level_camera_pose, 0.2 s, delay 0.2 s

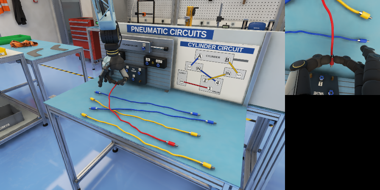R -149 407 881, 3 100 9, -93 -1 36, 5, tips 0 -16 155, 30 94 176, 0 12 157, -30 95 177. Base. Camera 1268, 0 48 88, 100 1 0
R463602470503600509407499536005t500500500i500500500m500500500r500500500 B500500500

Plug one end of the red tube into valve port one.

R476608484505599510411500546000t500518489i500501500m500469474
